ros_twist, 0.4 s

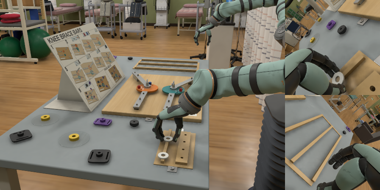R 493 -480 121, 0 0 -100, 100 0 0, 42, tips 13 12 105, 18 67 105, 3 67 105. L 566 395 20, 3 0 -100, -100 0 -3, 23, tips 13 -20 105, 20 -56 106, 6 -56 106. Base. Camera 482 1092 432, 21 -90 -37, -98 -22 -1

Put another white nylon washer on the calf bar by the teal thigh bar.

right_twist: {linear: {x: 0.000, y: 0.000, z: 0.000}, angular: {x: 0.00, y: 0.00, z: 0.00}}
right_gripper: {position: 0.042}
right_thumb: {thumb_x: 0.000, thumb_y: 0.000, thumb_z: 0.000}
right_index: {index_x: 0.000, index_y: 0.000, index_z: 0.000}
right_middle: {middle_x: 0.000, middle_y: 0.000, middle_z: 0.000}
left_twist: {linear: {x: 0.000, y: -0.001, z: 0.004}, angular: {x: 0.00, y: 0.00, z: 0.00}}
left_gripper: {position: 0.007}
left_thumb: {thumb_x: 0.002, thumb_y: -0.030, thumb_z: -0.005}
left_index: {index_x: -0.002, index_y: 0.013, index_z: -0.005}
left_middle: {middle_x: -0.002, middle_y: 0.000, middle_z: -0.005}
cmd_vel: {linear: {x: 0.000, y: 0.000}, angular: {z: 0.000}}
